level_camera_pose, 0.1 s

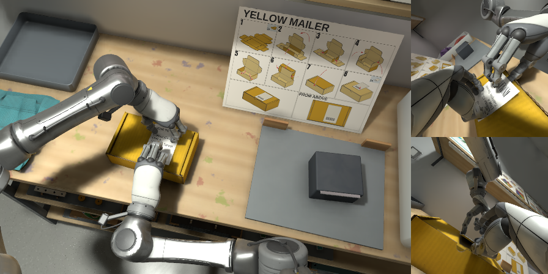R -114 873 373, 18 57 80, 13 -82 56, 30, tips 14 24 134, 26 71 135, 7 71 136, -11 44 71. L -95 888 442, 1 100 0, -96 1 27, 39, tips 14 -23 134, 26 -79 136, 7 -78 136, -11 -43 71. Base. Camera 969, 2 90 44, 100 -2 0
R471718343518557580513418556030t500500500i500500500m500500500r500500500 L476722361501600500404501527039t500500500i500500500m500500500r500500500 B500500500

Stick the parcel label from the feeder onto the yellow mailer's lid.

R472718343518558580513418556028t500502500 L476724361501600499404501528039i499499501m501500501
